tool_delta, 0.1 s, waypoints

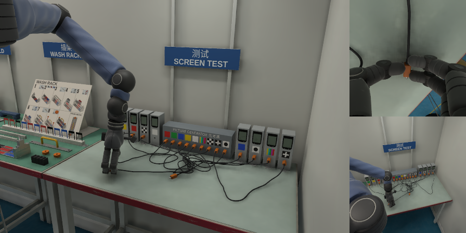R -241 526 950, -12 99 -7, 0 -7 -100, 5, tips 0 -16 158, 15 9 159, -15 13 159. Base. Camera 543, 0 30 95, 100 -2 0

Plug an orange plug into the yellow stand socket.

R492491465502499514495t500518488i500486492m500484492 B500500500
